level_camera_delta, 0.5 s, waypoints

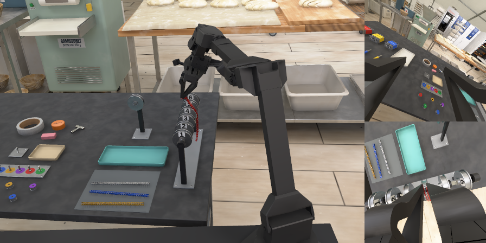R -27 498 1019, -35 94 6, 14 -1 99, 6. L -774 402 776, 6 21 97, 97 -25 -1, 66. Camera 1525, -3 50 86, 100 7 0

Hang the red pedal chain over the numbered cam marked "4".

R447520506498500478494 L500500500500500500500
